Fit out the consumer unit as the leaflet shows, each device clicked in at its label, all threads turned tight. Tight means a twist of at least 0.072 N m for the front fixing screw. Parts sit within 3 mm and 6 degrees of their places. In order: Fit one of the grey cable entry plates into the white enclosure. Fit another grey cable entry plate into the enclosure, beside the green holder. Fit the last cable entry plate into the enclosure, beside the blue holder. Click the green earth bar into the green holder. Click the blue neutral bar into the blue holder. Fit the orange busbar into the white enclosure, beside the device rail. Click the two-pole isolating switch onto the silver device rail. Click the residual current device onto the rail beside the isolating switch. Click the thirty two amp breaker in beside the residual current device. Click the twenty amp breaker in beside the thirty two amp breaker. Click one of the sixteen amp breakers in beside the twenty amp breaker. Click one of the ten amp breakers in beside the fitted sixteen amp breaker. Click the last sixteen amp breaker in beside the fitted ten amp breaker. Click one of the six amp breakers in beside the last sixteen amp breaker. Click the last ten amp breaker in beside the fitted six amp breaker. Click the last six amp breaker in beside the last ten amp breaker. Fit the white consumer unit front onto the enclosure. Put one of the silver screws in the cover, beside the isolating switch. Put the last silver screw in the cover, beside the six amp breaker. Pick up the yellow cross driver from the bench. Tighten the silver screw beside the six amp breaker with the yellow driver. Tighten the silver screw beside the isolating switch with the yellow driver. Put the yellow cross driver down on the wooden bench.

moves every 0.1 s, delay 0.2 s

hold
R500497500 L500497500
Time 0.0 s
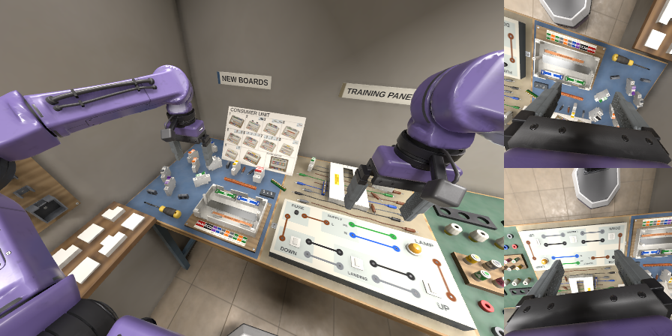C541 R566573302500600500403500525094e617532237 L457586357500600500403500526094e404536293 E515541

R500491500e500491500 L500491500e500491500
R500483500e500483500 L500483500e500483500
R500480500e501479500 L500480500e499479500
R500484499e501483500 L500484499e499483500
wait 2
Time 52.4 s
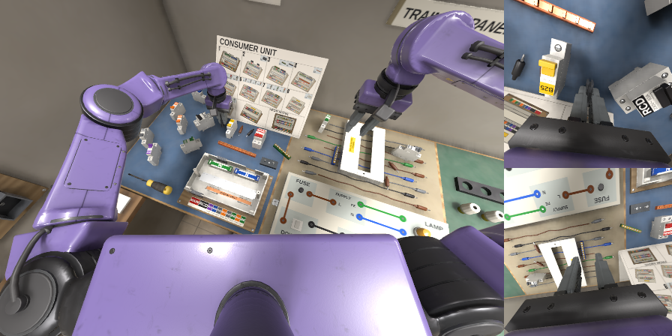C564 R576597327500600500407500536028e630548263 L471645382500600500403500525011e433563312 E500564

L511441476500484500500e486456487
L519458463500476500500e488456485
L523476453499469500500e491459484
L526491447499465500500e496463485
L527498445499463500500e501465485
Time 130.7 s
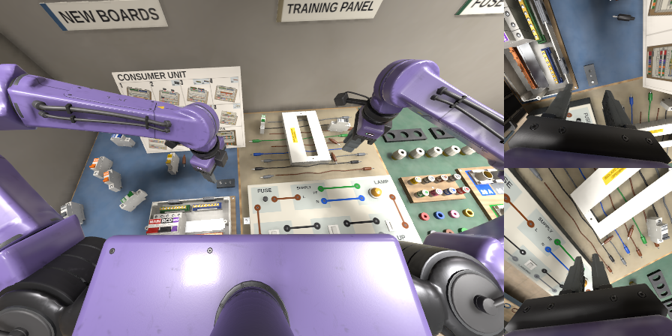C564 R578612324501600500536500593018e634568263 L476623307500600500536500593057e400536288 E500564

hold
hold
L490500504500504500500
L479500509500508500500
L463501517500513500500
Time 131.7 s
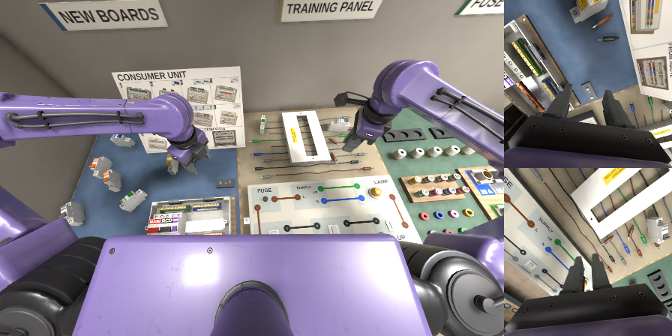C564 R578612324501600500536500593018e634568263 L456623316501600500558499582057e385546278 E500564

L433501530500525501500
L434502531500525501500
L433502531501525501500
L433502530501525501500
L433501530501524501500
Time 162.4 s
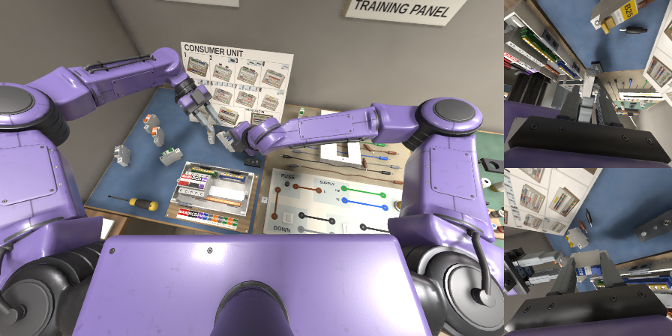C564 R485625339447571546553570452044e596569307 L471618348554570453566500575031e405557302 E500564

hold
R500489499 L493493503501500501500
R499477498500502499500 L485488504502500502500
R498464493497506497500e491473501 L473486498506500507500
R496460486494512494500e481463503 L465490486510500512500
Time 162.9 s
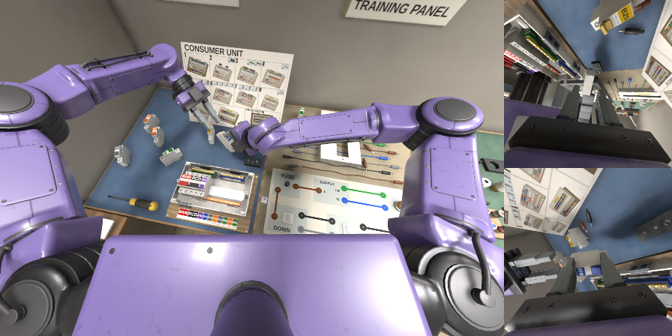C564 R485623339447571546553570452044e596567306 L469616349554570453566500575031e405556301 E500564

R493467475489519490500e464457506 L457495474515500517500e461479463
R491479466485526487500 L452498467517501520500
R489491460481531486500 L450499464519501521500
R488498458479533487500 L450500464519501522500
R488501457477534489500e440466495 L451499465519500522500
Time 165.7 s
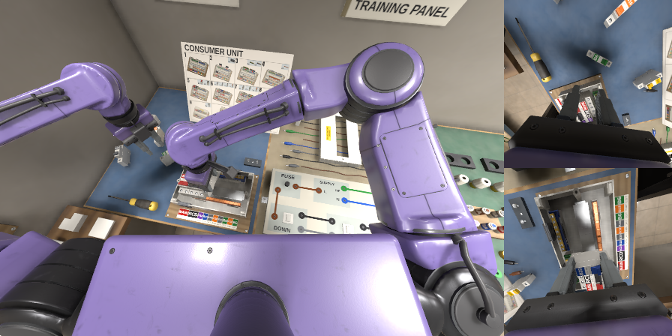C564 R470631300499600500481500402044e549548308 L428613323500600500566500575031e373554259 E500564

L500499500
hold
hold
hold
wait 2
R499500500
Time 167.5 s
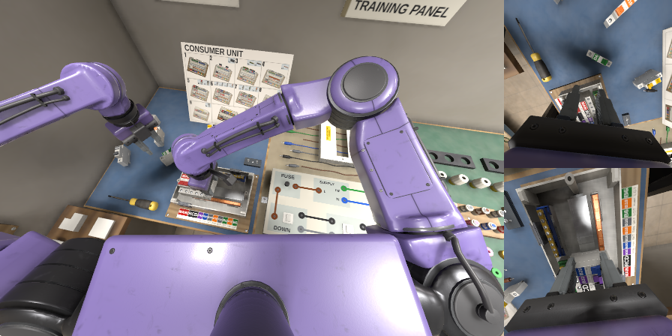C564 R468639301499600501480501402044e546552309 L428613323500600500566500575031e373554260 E500564

R500514500e498510502
R500515500e497511502
R500500501
R500500500
hold
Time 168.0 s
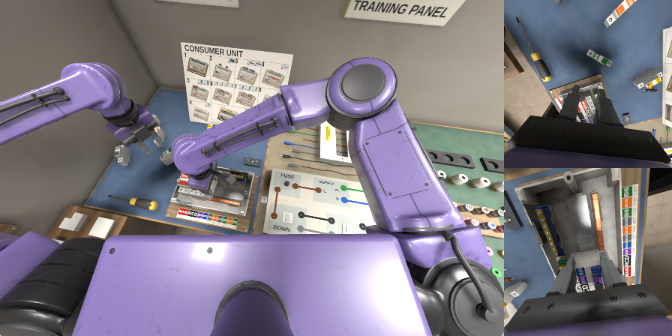C564 R468639301499600501480501402044e546552309 L428613323500600500566500575031e373554260 E500564

hold
hold
hold
R501499499
R501498499
hold
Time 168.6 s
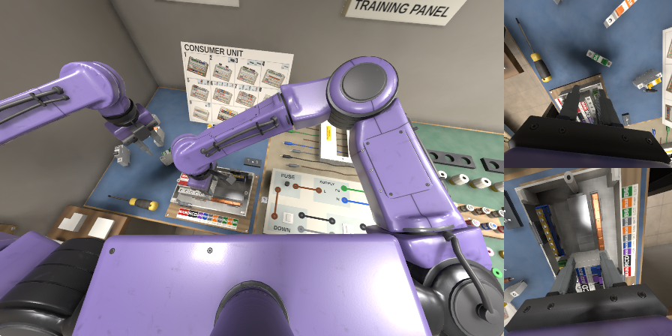C564 R469639301499600501480500402044e546551308 L428613323500600500566500575031e374554259 E500564

hold
hold
R501499499500500500500
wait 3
R501500499500500500513 L498501500500493500500
R501498499 L494502501500484499503
R501487500 L489503503499472499500
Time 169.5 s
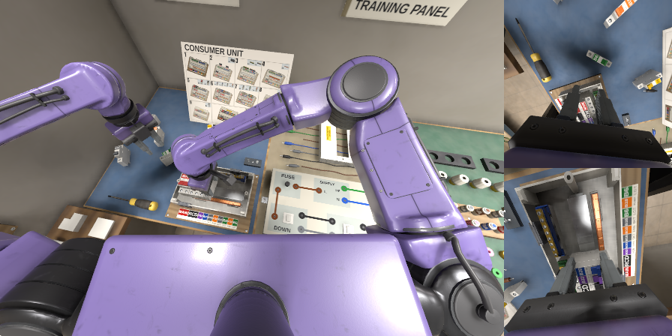C564 R469639300499600501480500402055e546551308 L428613323500600500565500576031e374554259 E500564

R502474501499500499500 L484504505499463498500
R507460502e514479496 L481505506499456498500
R517455504e524478497 L479505506499452498504
R537461508e544479499 L479505506500450498500
R558473513e561484500 L479504507500449498500
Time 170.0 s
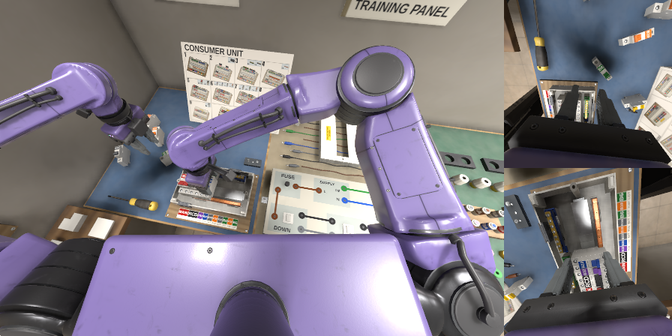C564 R471628301500600500480500402057e550546307 L422614325503600500519500598038e373557256 E500564

R574484516e574489498 L480505508500449498500
R580490517e580495493 L480505508500449498504e496518491
R581493518e581499487 L479505508501449498500
R581493517e580503480 L478505507501448498500
R580493517e578506473 L477505507502448498500
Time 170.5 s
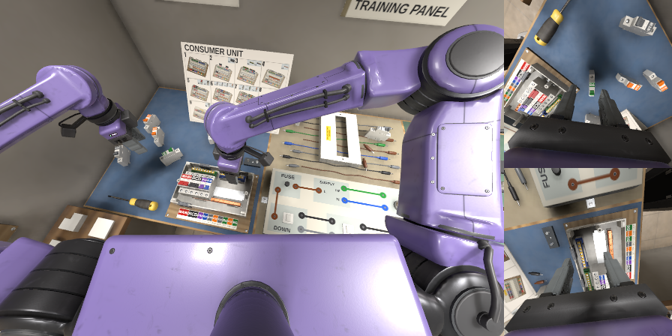C564 R498620307499600500480500402057e579541305 L413616328506600503449500586042e370563252 E500564

R581493517e576510466 L477505507502449499504
R581493517e572514460 L477505507502449499500
R582493517e568518454 L477505507502449500500
R581494517e561521451 L477505507503449500500
R581493517e554524448 L477505507503449500504
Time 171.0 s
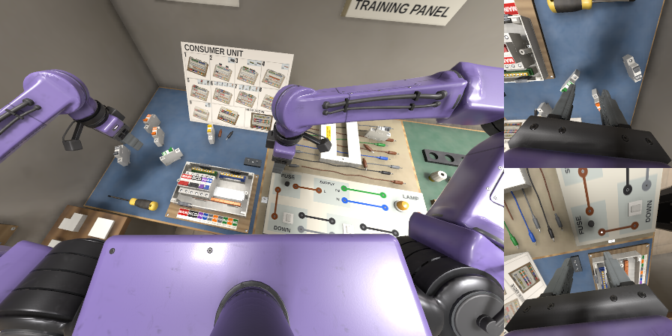C564 R530616314499600500480500402057e610546291 L403619331503599510405500530046e369569249 E500564

R581493517e547527447 L476505507503449500500
R580493517e538527449 L476505507502448501500
R575494515e529527455 L476506507502448501500
R566495514499500498500 L476505506502449502504
R552497511 L476505506502449502500
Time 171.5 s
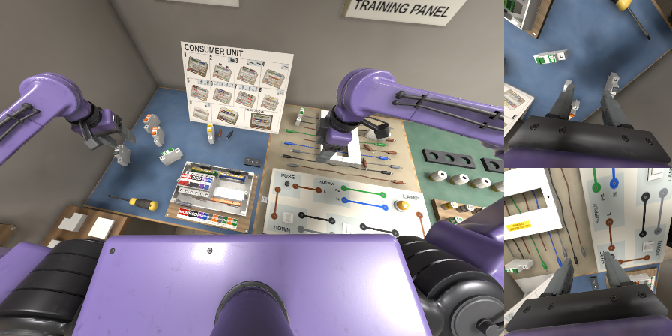C564 R563613321499600500480500402057e630556270 L393621334494599512409500458050e369570248 E500564

R537498508 L476505505502449502500
R522499505 L476505505502449502500
L476506505502449503504
L476506505501449503500
L477507504501450503500e507479520
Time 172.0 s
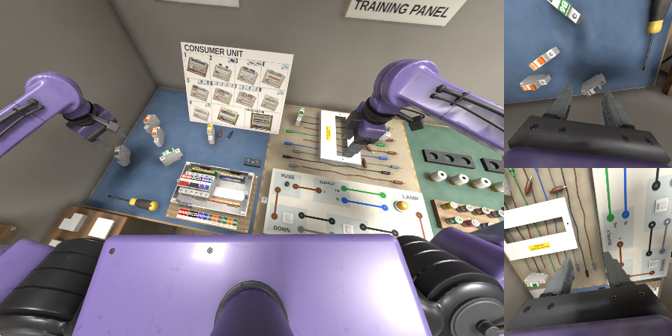C564 R578612324500600499480499402057e634561262 L384623337484599507460500408058e370564252 E500564

L480513504500456502500e507483519
L484519503500463502500
L489523502500476501500
L494522501500486501500
L498515500
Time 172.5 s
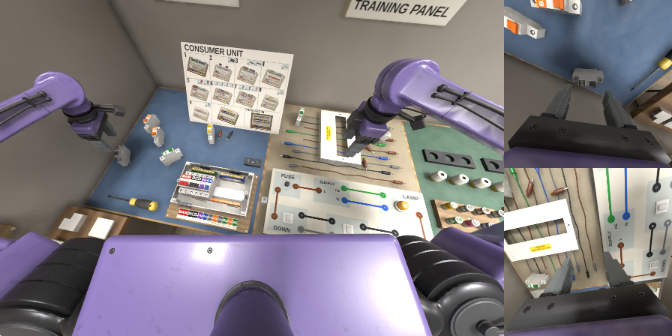C564 R578612324501600499480499402057e634561262 L376629338480598495520499402058e373557260 E500564

R500500499 L500508499
hold
hold
L500500500
hold
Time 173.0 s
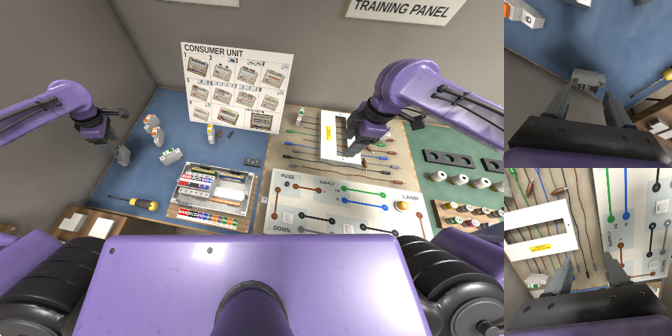C564 R578612324501600499480499402057e634561262 L375633338480598495524500403058e373557261 E500564

hold
L499511500501498500500
L499521500501495500500
L499529499
L499527500
L500519500
hold
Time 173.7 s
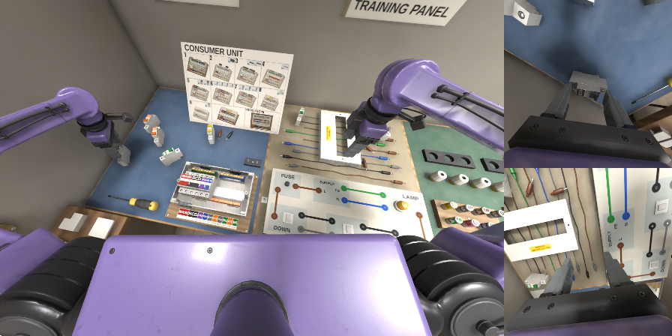C564 R578612324501600499480499402057e634561262 L375641338480598494528500404058e374557263 E500564

hold
hold
L500500500500500500460
L500500500500500500460
L500500500500500500460
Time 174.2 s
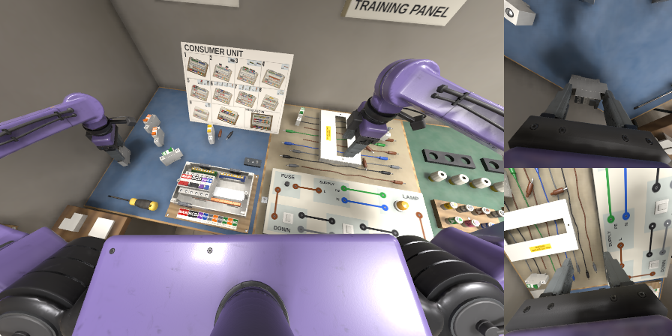C564 R578612324501600499480499402057e634561262 L375643338480598495528500404044e374558264 E500564

L500500500500500500490
L500500500500500500490
L500500500500500500490
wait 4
L500487500
L500473500e498499493
L500452500e497496487
L503438498e497494485
L513430495500501500500e498490485
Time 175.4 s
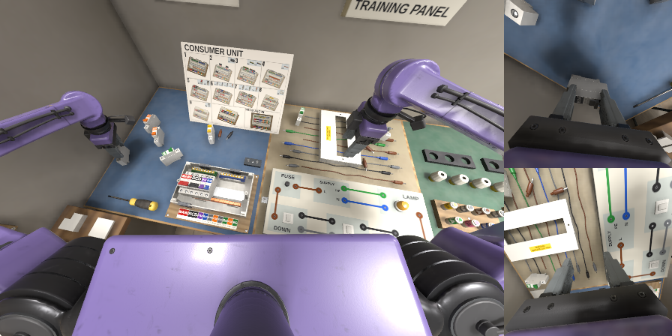C564 R578612324501600499480499402057e634561262 L375638338480598495528501404044e374557261 E500564

L527433490499503500500
L546450483499506501500
L561469476499509501500
L572486472499510500500e502490495
L576495470499510500500e503489500
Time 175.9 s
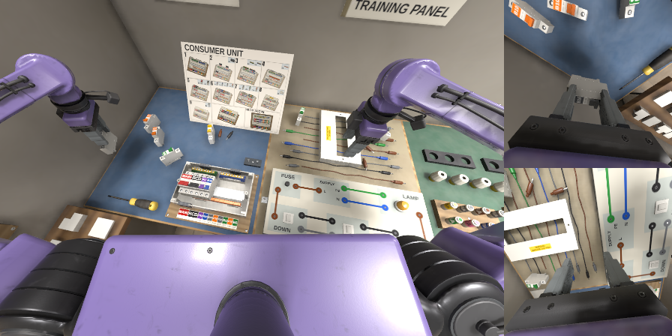C564 R578612324501600499480499402057e634561262 L384614335480598496524501403044e373553256 E500564

L578499470499510499500e509478507
L578500470500511500500e518461511
L578501470500511499500e528446514
L578500469500511499500e539439517
L578500469499510499500e548438520
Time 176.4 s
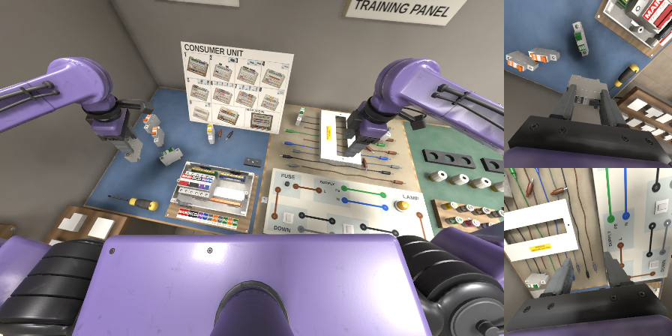C564 R578612324501600499480499402057e634561262 L415611323479598499510501400044e378541258 E500564

L578501469499510499500e556441521
L578501469499510499500e563446521
L578502469500511499500e568452519
L577503470500511499500e572459516
L574507470500510499500e573468515
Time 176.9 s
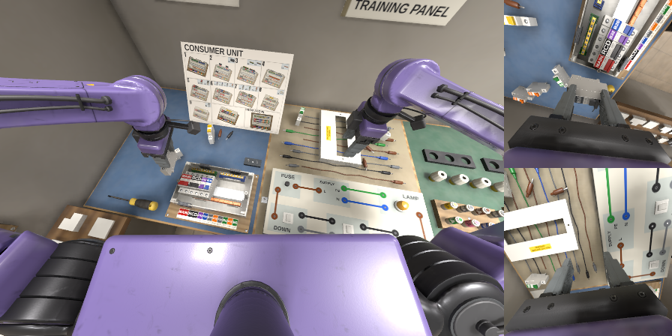C564 R578612324501600499480499402057e634561262 L447611311479598502495501400044e401517267 E500564

L564520474499509499500e572478517
L550535479499507499500e569489520
L529547487499505499500e560498523
L512552494e551504522
L501545498e542505517
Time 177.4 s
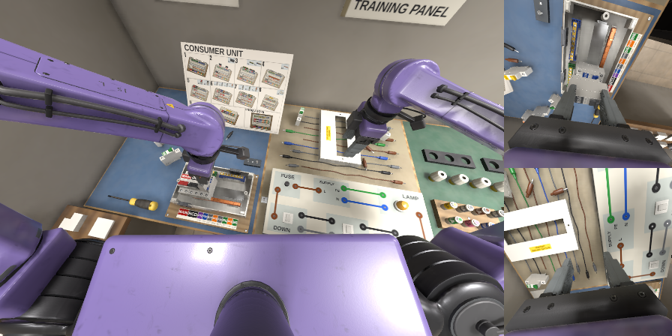C564 R578612324501600499480499402057e633561262 L474620300479598504482500402044e430508274 E500564

L497536499e536504510
L498521499e525502504
L499510499e513501501
Le504500500
hold
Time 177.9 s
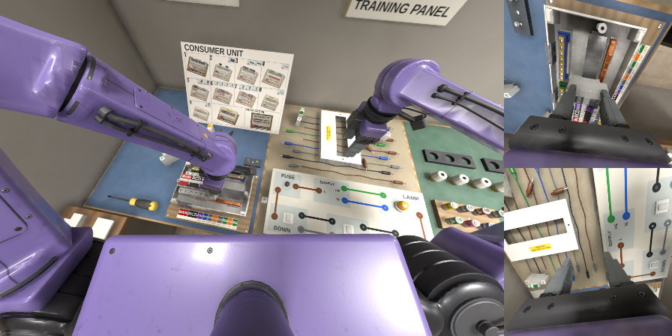C564 R578612324501600499480499402057e634561262 L474634299479598504481500402044e444510278 E500564

hold
hold
hold
L500500500
L498501500e504499498
L497503500e507499497
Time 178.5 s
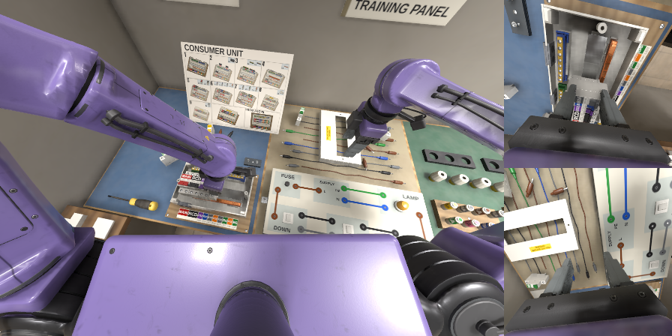C564 R578612324501600499480499402057e633561262 L474634299480598504481500402044e444510278 E500564

L496505500e510499497
L497506500e512500497
L498506500e513500498
L499506500e514500498
L500506500e514501498
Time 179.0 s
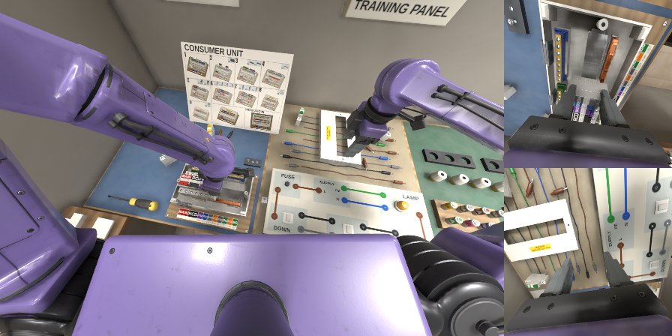C564 R578612324501600499480499402057e633561262 L473636300479598504481500402044e448509277 E500564

L500507500e514501498
L500507500e514502498
L500509500e515503499
L500511500e515504501
L500513500e515505502
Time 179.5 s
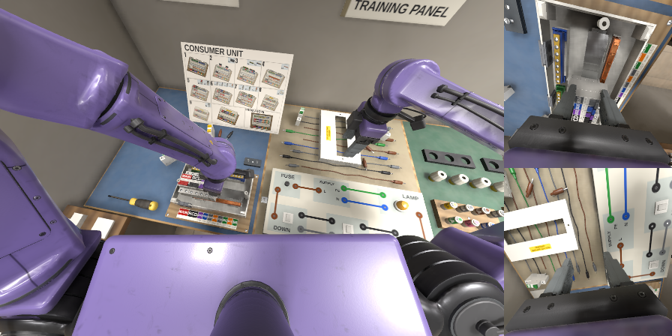C564 R578612324501600499480499402057e633561262 L473638300479598505481501402044e453509277 E500564

L500500501500500500500e498500501
Le495501502
hold
hold
L501500500500500500500
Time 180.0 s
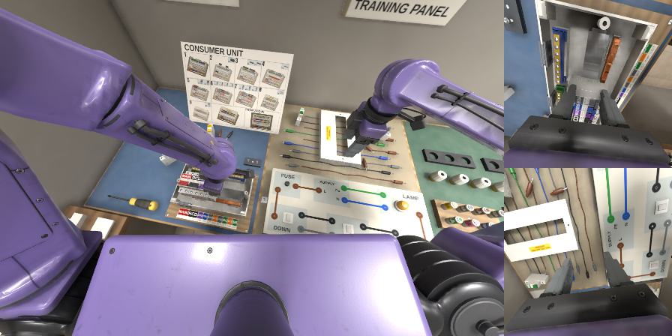C564 R578612324501600499480499402057e634561262 L473638300479598504481500402044e453509276 E500564

hold
L501500500500500499500
L501499500
L501498500
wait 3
L500500500500500500500
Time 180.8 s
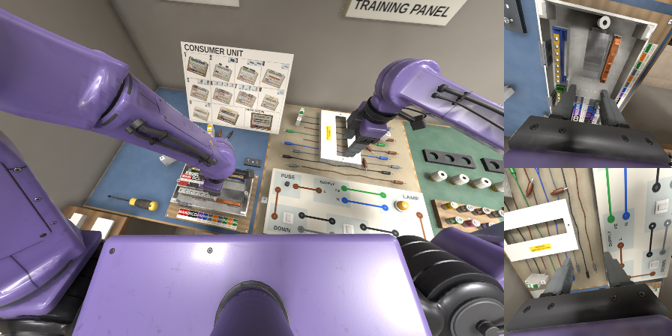C564 R578612324501600499480499402057e634561262 L472638300479598504481500402044e453509276 E500564

hold
hold
hold
L500500500500500500513
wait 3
L500498499
L500487499
L499474500500500499500
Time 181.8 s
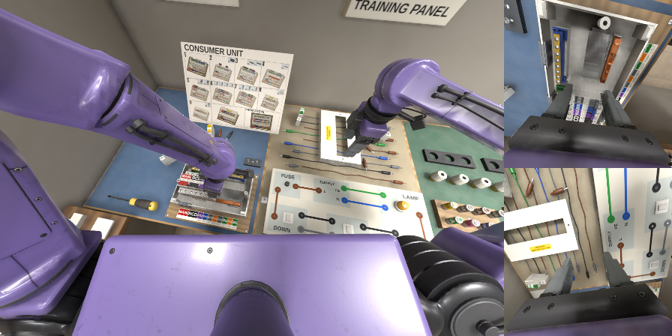C564 R578612324501600499480499402057e633561262 L472638300479598504481500402057e453509276 E500564

L495461505e460487480
L487456512499498498500
L471466526499496497500
L456481540499493496500
L445495550499492496500e453511509
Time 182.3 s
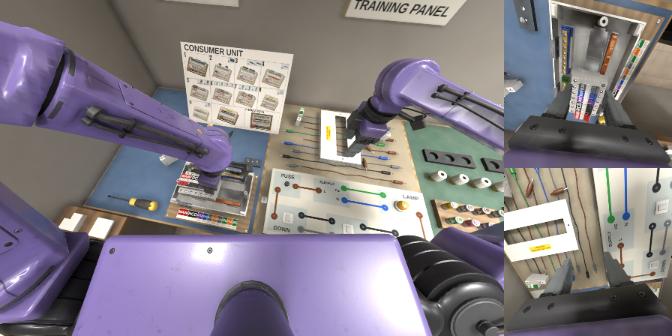C564 R578612324500600499480499402057e633561262 L470625302480598504482501402057e437505269 E500564

L441501554499491496500e454516514
L440503554499491496500e455520515
L439504554500491495503e459522514
L439504554500491495500e462524514
L439504554501491495500e465526515
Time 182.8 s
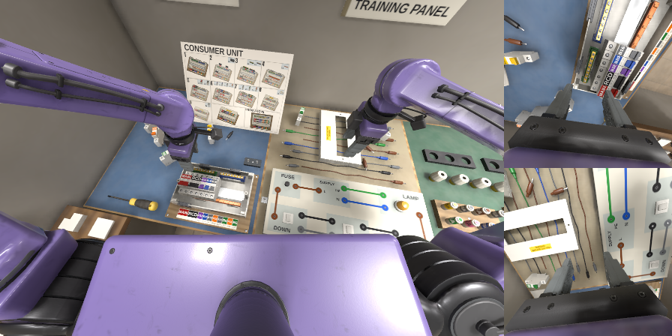C564 R578612324501600499480499402057e634561262 L449623322487599500493499400057e418511273 E500564

L440504555500491496500e468528516
L440504555501491496500e472530517
L440504555501492496500e476532519
L441506553501492496500e480534521
L447513548501492496500
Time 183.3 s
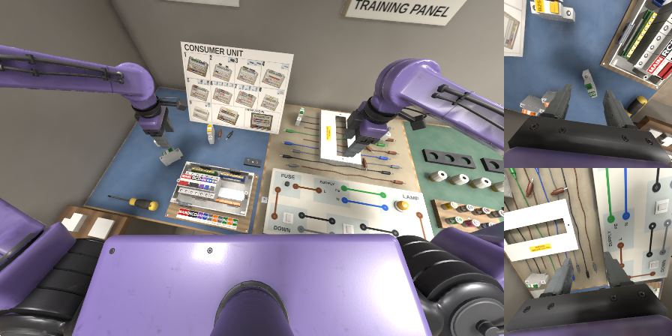C564 R578612324501600499480499402057e634561262 L425624344495600499505499400060e405523280 E500564

L455520540501493497500
L470525527501495498500
L483524515
L494518506
L498509502
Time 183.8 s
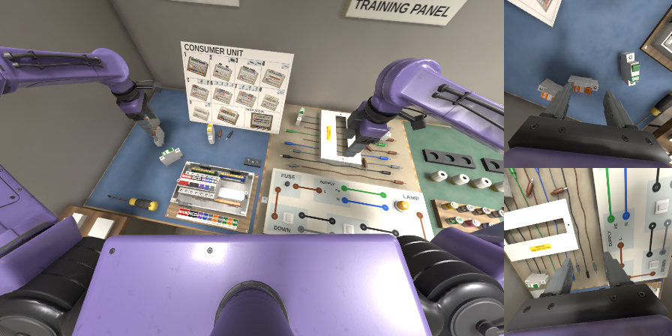C564 R578612324501600499480499402057e634561262 L407630361501600499515499401060e401535288 E500564

hold
hold
hold
L500511500500498500500
L500521499500497500500
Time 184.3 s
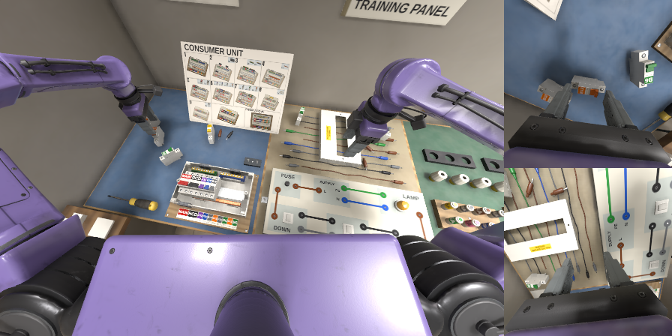C564 R578612324501600499480499402057e634561262 L406634362500600500515500401060e401536289 E500564

L500528499500497500500
L500527500e499513507
L500518500
hold
hold
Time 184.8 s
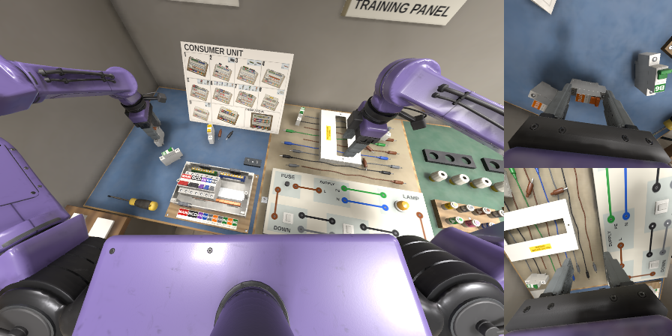C564 R578612324501600499480499402057e634561262 L406643361500600499518499402060e401541292 E500564

hold
L500500500501500500460
L500500500500500500460
L500500500500500500460
L500500500500500500490
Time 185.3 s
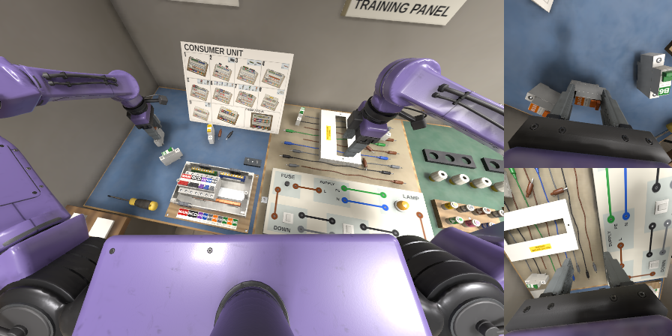C564 R578612324501600499480499402057e633561262 L406643362500600500518500402044e401541292 E500564

L500500500500500500490
L500500500500500500490
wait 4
L500489500
L500475500
L500456500
L501443498e499475481
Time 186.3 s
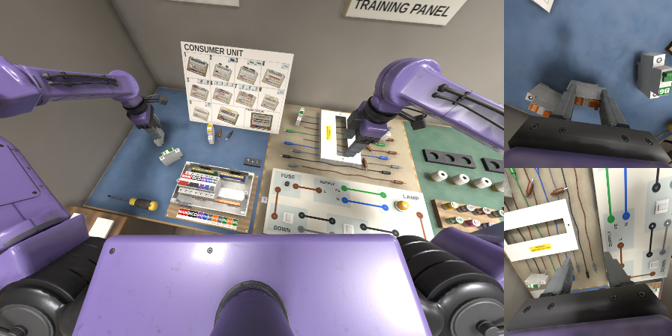C564 R578612324501600499480499402057e634561262 L406642361500600500518500402044e401539291 E500564

L507434493500501500500e499470476
L516433487500502500500e500468472
L531446475500504500500e503466469
L544463464499506500500e506468469
L554481455499508500500e508471471
